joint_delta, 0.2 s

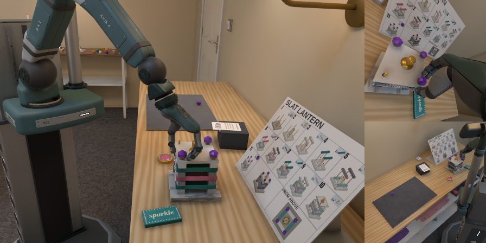R joints -20 24 110 13 -8, 572 198 152, -4 -10 -99, 89 44 -8, 35, tips 15 22 124, 21 72 125, 4 72 125. Torso joints 615. Base. Camera 1082 -292 545, -67 63 -39, 67 74 5

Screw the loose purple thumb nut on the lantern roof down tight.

R491496511479356500t500500500i500499500m500500500 B500500500
